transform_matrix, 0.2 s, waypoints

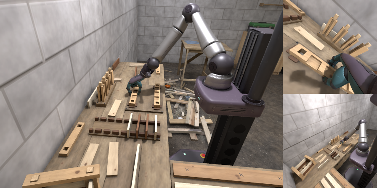R 507 -153 24, -1 3 -100, 100 3 0, 33, tips 16 23 125, 24 70 125, 7 70 125, -10 43 56, -22 42 51. Base. Camera 393 834 606, 6 -86 -51, -100 -9 3
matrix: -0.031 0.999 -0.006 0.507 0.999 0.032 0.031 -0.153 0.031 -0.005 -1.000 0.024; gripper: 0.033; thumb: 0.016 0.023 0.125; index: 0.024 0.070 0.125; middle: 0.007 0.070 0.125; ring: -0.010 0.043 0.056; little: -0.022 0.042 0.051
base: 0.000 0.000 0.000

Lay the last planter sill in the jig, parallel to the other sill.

matrix: -0.033 0.999 -0.007 0.507 0.999 0.034 0.031 -0.152 0.031 -0.006 -0.999 0.023; gripper: 0.040; thumb: 0.016 0.018 0.125; index: 0.024 0.075 0.125; middle: 0.007 0.075 0.125; little: -0.022 0.042 0.050
